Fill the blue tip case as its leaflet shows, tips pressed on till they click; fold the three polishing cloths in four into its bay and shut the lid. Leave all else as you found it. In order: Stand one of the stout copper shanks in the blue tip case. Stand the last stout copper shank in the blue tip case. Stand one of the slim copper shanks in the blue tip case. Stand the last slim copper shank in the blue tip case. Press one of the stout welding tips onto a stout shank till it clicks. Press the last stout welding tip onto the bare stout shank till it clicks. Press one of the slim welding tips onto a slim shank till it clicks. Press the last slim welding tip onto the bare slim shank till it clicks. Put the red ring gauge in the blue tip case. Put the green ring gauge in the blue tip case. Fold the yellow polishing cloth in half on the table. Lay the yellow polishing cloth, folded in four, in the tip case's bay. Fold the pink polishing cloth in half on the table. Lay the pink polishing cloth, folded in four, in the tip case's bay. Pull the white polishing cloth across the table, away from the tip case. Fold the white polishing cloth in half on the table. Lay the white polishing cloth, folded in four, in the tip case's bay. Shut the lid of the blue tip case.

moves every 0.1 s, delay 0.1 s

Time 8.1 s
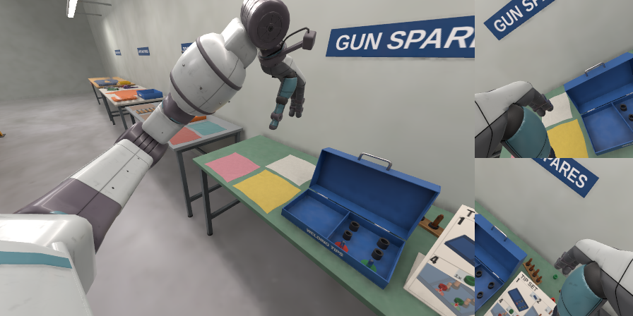C529 R644522299500600500564499577119t521486652i530630654m506630655e651532186 L536541382500600500436500423119t522514652i530370654m506370654e431559368 E540530

R501488502e496483495 L500489501e499487494
R501496501500500501500 L501496501499500500500e502496496
R501502501 L501501501e504503498
hold
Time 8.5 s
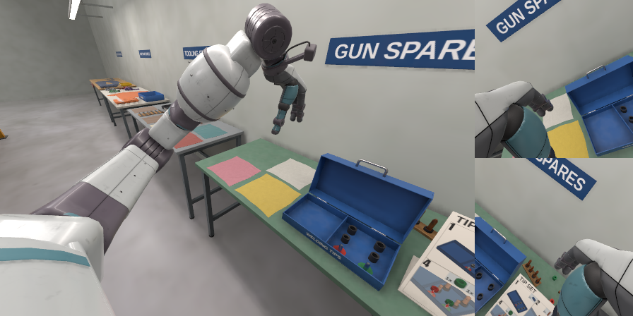C529 R647526302500600500564500577119t521486652i530630654m506630655e652535188 L539546384500600499436499423119t522514652i530370654m506370654e433563369 E540530

hold
hold
L499499499
E496501
